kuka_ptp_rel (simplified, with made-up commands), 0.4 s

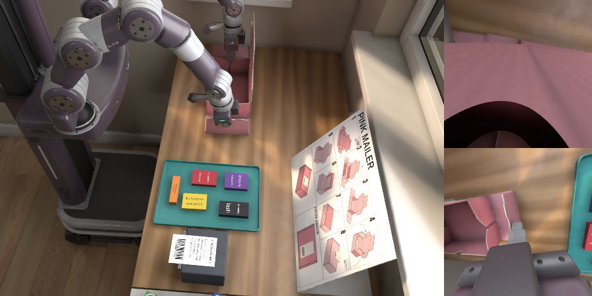R joints -8 29 23 96 28 25 -17, 482 -87 813, 14 22 -97, 1 -98 -22, 0. L joints 5 35 16 93 0 35 -6, 484 225 812, 2 0 -100, -1 -100 0, 0. Torso joints 608. Base. Camera 472 -904 1766, 0 60 -80, 100 5 4

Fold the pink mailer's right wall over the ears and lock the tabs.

R: PTP_REL {A1 -0.80, A2 3.78, A3 1.84, A4 -1.28, A5 0.77, A6 -4.76, A7 -0.44}
R: GRIP(0.1)
